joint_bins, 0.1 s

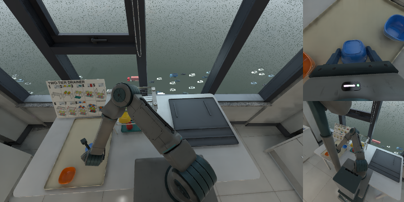R joints -35 68 47 116 45 -59 127, 280 519 27, 46 47 -75, 72 -70 0, 81. Torso joints 531. Base. Camera 2 146 790, 66 -4 -75, -6 -100 0

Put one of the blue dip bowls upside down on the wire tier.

128 128 128 127 130 128 128 183 128 128 128 128
